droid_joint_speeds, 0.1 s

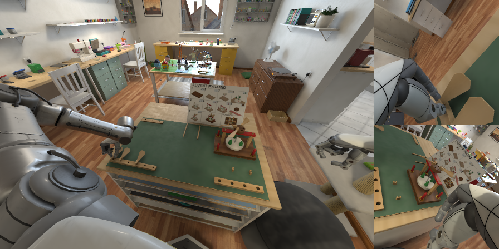R joints 76 84 -76 115 108 -44 -18, 603 -302 241, 0 0 -100, 52 85 0, 6, tips 17 35 123, 18 67 124, 7 47 80, -11 44 71. L joints 36 95 -79 120 68 -90 142, 303 612 40, -37 -11 -92, 30 -96 0, 0, tips 17 -39 135, 17 -63 135, 7 -47 78, -11 -44 70. Torso joints 722. Base. Camera 128 39 649, 66 35 -66, 47 -88 0

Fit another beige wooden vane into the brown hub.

[0.00, 0.01, 0.00, 0.00, 0.01, 0.00, -0.01, 0.94, 0.000, 0.000, 0.000, 0.000, 0.000, 0.000, 0.000, 0.000, 0.000, 0.000, 0.000, 0.000, 0.03, 0.08, 0.03, 0.08, 0.05, -0.04, -0.01, 1.00, 0.000, 0.000, 0.000, 0.000, 0.000, 0.000, 0.000, 0.000, 0.000, 0.000, -0.001, -0.017, 0.001, 0.000, 0.000, 0.00]
